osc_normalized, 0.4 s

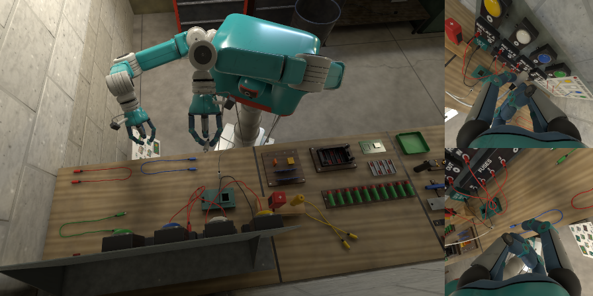R 517 -279 1107, 43 42 -80, -57 -56 -60, 0, tips 0 22 80, 15 0 123, 0 -7 98, -15 0 123. L 528 -23 1310, 70 30 -65, 59 26 76, 0, tips 0 -22 80, 14 0 124, 0 8 98, -7 0 121. Base. Camera 765 112 1860, -39 -15 -91, -37 93 1

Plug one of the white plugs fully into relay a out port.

[0.000, 0.000, 0.000, 0.000, 0.000, 0.000, 1.00, 0.000, 0.000, 0.000, 0.000, 0.000, 0.000, 0.000, 0.000, 0.000, 0.000, 0.000, 0.000, -0.007, -0.002, -0.004, 0.000, 0.000, 0.000, 1.00, 0.000, 0.000, 0.000, 0.000, 0.000, 0.000, 0.000, 0.000, 0.000, 0.000, 0.000, 0.000, 0.000, 0.000, 0.000]
